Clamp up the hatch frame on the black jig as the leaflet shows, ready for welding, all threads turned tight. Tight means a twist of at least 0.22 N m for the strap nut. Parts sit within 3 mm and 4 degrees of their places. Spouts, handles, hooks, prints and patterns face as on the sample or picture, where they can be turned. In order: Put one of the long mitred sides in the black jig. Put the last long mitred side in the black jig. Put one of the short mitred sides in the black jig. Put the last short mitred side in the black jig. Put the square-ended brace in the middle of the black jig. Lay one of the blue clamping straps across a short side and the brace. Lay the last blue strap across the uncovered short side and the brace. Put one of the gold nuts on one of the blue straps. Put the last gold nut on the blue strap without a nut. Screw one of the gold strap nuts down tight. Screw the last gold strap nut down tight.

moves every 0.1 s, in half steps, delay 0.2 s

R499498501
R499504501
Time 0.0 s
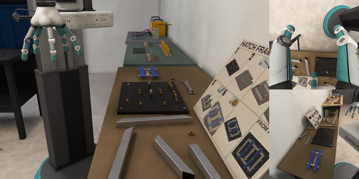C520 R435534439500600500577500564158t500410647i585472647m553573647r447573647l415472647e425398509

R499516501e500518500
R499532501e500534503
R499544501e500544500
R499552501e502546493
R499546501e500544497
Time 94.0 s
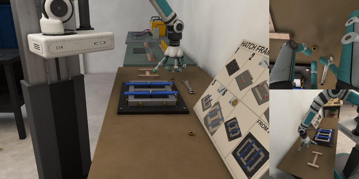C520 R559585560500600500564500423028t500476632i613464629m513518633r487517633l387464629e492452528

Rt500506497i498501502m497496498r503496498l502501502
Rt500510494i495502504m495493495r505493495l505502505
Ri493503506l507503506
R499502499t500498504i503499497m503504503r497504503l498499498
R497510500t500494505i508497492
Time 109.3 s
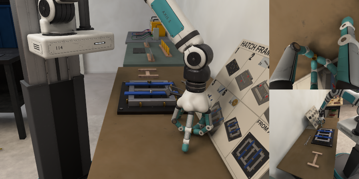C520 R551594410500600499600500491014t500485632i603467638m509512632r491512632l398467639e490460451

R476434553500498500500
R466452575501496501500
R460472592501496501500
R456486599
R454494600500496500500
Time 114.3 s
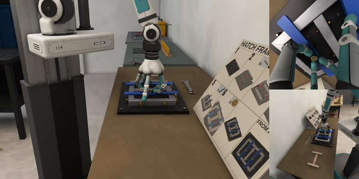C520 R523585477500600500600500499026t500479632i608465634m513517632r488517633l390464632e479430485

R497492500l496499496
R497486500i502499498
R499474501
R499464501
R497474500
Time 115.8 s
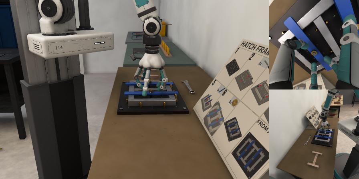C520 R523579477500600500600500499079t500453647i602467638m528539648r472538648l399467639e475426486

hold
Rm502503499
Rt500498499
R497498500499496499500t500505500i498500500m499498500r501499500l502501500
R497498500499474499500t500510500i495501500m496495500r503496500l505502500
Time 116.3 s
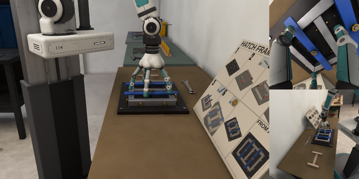C520 R523579477500600500600500499158t500411647i586472647m553572647r448572647l414472647e475426486

R497500500500452500500t500512500i492502500m495493500r505493500l508502500
R497502500500442500500t500509500i491503500m494492500r506492500l509503500
R497502500500440500500t500506500i490503500m494492500r506492500l510503500
R497502500500440500500t500505500i490504500m494492500r506492500l510503500
R499500501500440500500t500504500i490504500m494491500r506491500l510503500
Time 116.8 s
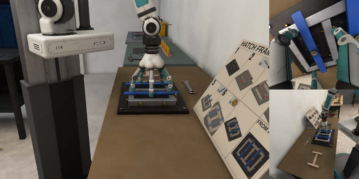C520 R523579477500600500596500529142t500423647i577475647m547565647r453565647l423475647e475427486

R499500501500440500500t500504500i490504500m493491500r506491500l510503500
R497500500500440500500t500505500i490503500m493491500r506491500l510503500
R497502500500442500500t500507500i490503500m493491500r507491500l510503500
R497502500500442500500t500508500i489503500m493491500r507491500l510503500
R497500500500440500500t500508500i489503500m493491500r507491500l510503500
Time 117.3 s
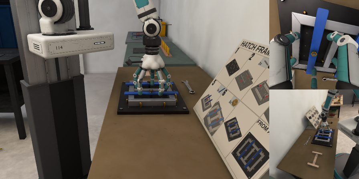C520 R523580477500600500564500577116t500430647i562480647m538552647r462552647l438480647e476427486

R497500500500440500500t500508500i489503500m493491500r507491500l511504500
R496502501501440499500t500508500i489504500m493490500r507491500l511504500
R496502501501440499500t500508500i489504500m493490500r507490500l511504500
R497500500500440500500t500509500i489504500m493490500r507490500l511504500
R497498500499440499500t500510500i489504500m493490500r507490500l511504500
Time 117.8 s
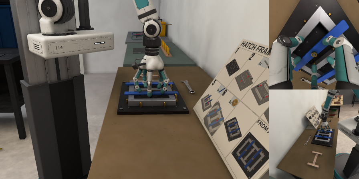C520 R523581477500600500513499599085t500443647i546485647m527538647r472539647l453485647e476428486

R497498500499440499500t500511499i489504499m494491499r507490499l511504499
R497498500500440500500t500511499i494502499m497495499r504495499l506502499
R497498500500440500500t500511500i494502500m498496500r503496500l506502500
R497498500500440500500t500511500l504501500
R497498500500440500500t500503499i495501498m497496498r503496498l505501498
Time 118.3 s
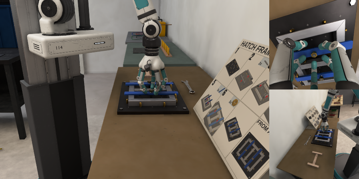C520 R522581477500600500457500590053t500458647i531490647m518525646r482525646l468490647e477428486

R497498500500442500500t500513495i480506491m488484491r512483491l521506491
R497498500500442500500t500502500i499500500m500501500r499500500l501500500
R497498500500444500500t500502501i504499502r497504502
R497498500500464500500t500500501i502499502m501502502r498502502l498500502
Rt500500501i505499502m503503502r497504502l495499502
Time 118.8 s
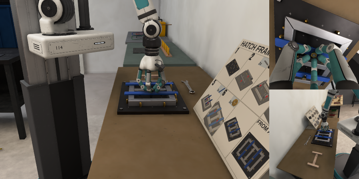C520 R522581477500600500415500553027t500473644i518494642m511515642r489515642l482494643e477428486

Rt500500501l497499501
Ri504499501
Rt500501500i499500500m499499500r501499500l501500500
Rt500504500i494501500m496496500r504496500l506502500
R499498501501502499500t500508500i491503500m494493500r506493500l509503500
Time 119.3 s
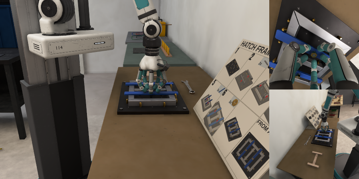C520 R522581477499600500408499539040t500471647i526492647m517522647r483522647l473491646e477428486

R499498501501504499500t500510500i489503500m494491500r506491500l511503500
R497498500500504500500t500511500i495502500m497496500r503495500l505502500
R497498500500506500500t500505500i495502500m497495500r503495500l505502500
R497498500500508500500i498501499m499499499r501499499l502501499
R497500500500510500500t500503498i493502497m496494497r504495497l507502497
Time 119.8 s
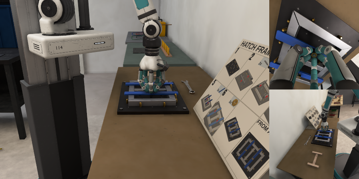C520 R522581477500600501409500541020t500482647i517494647m511514647r489515647l483494647e477428486

R497500500500518500500t500506496i490503494m494492494r506492494l510503494
R497498500500550500500i491503495
R497498500499584499500i491503495
R497496500499600499500t500506497m494493496r505493496l510502495
R497496500500604500500t500507497i489504494m493492495r506491495l512502494
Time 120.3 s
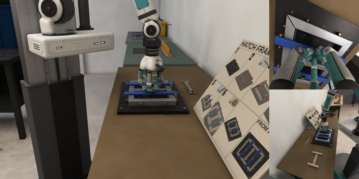C520 R523581477500600501420499560013t500484646i514495646m509511645r492512645l486496646e477428486

R497496500500604500500t500508496i488504493m493491494r506490494
R497496500500604500500
R497498500500604500500l513502493
R497498500500604500500
R497496500500604500500
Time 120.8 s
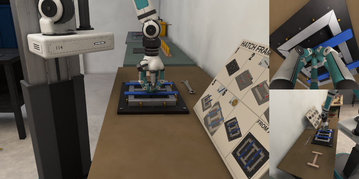C520 R523581477500600500504500600013t500485646i514496646m508511646r492511645l486496646e477428486

R497496500500604500500
R497496500500604500500
R497496500500604500500
R497496500500604500500
R496496501500604500500l513501493
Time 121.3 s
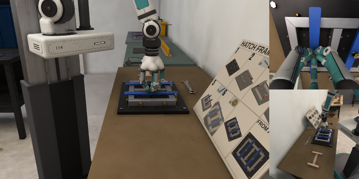C520 R523581477500600500585500552013t500485646i514496646m508511646r492511645l486496646e477428486

R496496501500604500500
R497496500500602500500
R497496500500602500500
R497496500500604500500
R497496500499604499500
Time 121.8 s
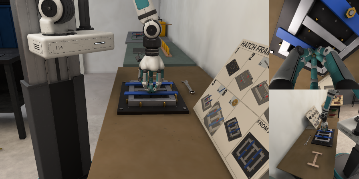C520 R522582477500600500591500458013t500485646i514496646m508511646r492511645l486496646e477428486

R497496500499604499500
R499496501500604500500
R499496501501604499500
R497496500500604500500
R497496500500604500500
